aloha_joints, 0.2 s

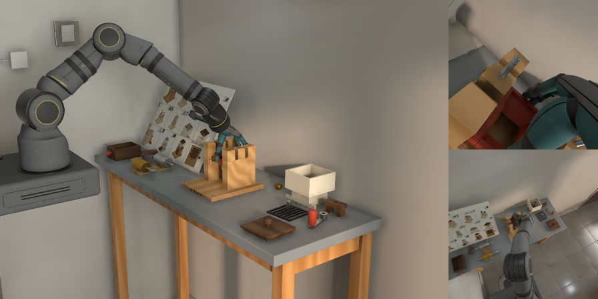R joints -3 45 -33 92 78 36 -76, 580 -132 96, -1 9 -100, 100 3 -1, 81, tips 12 -8 104, 18 87 105, 3 86 105. Torso joints 564. Base. Camera -382 -1525 610, 54 79 -28, 83 -56 -1
[-0.056, 0.782, -0.575, 1.601, 1.356, 0.637, -1.328, 1.00, 0.012, -0.008, 0.104, 0.018, 0.087, 0.105, 0.003, 0.086, 0.105, 0.564, 0.000, 0.000, 0.000]

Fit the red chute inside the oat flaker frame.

[-0.051, 0.791, -0.568, 1.597, 1.366, 0.632, -1.338, 0.83, 0.012, 0.010, 0.107, 0.018, 0.078, 0.107, 0.004, 0.075, 0.106, 0.564, 0.000, 0.000, 0.000]
